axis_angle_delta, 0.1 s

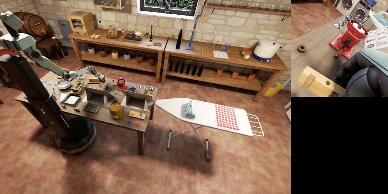R 573 -336 88, 0 0 -100, 3 -100 0, 12, tips 19 38 148, 31 69 150, 8 70 149, -14 49 73. Base. Camera -851 -1315 1447, 68 15 -72, 24 -97 3

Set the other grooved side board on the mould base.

position: 0.0 0.0 0.3; rotation: 0.40 0.92 0.04 0.1; gripper: 0.0; thumb: 0.2 2.2 -0.7; index: -0.2 -1.2 -0.4; middle: -0.1 -1.0 -0.4; ring: 0.0 0.1 -0.3
base: 0.0 0.0 0.0
